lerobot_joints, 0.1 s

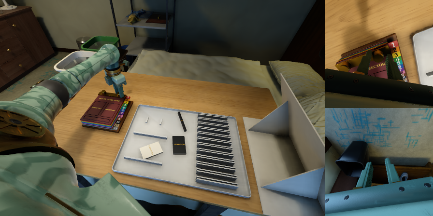R joints -21 18 -14 47 128 27 -72, 23 -442 456, 10 -41 -91, 79 59 -18, 30. L joints 41 59 -21 62 96 -111 -165, 455 598 859, 0 0 -100, -13 -99 0, 34. Torso joints 324. Base. Head 39 46. Camera 134 51 1361, 54 44 -72, 63 -78 0
{"right_j1.pos": -21.3, "right_j2.pos": 18.2, "right_j3.pos": -14.2, "right_j4.pos": 46.7, "right_j5.pos": 128.4, "right_j6.pos": 27.5, "right_j7.pos": -72.3, "right_grip.pos": 27, "left_j1.pos": 40.6, "left_j2.pos": 59.2, "left_j3.pos": -21.1, "left_j4.pos": 62.1, "left_j5.pos": 96.5, "left_j6.pos": -111.4, "left_j7.pos": -165.0, "left_grip.pos": 31, "t1.pos": 323.6, "forward.pos": 0.0, "left.pos": 0.0, "turn_left.pos": 0.0, "pan.pos": 39.0, "tilt.pos": 45.9}

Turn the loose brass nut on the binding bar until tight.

{"right_j1.pos": -21.2, "right_j2.pos": 18.2, "right_j3.pos": -14.2, "right_j4.pos": 46.7, "right_j5.pos": 128.3, "right_j6.pos": 27.5, "right_j7.pos": -72.3, "right_grip.pos": 27, "left_j1.pos": 40.0, "left_j2.pos": 59.7, "left_j3.pos": -21.2, "left_j4.pos": 62.7, "left_j5.pos": 96.4, "left_j6.pos": -110.5, "left_j7.pos": -157.2, "left_grip.pos": 31, "t1.pos": 323.6, "forward.pos": 0.0, "left.pos": 0.1, "turn_left.pos": 0.0, "pan.pos": 38.9, "tilt.pos": 46.0}
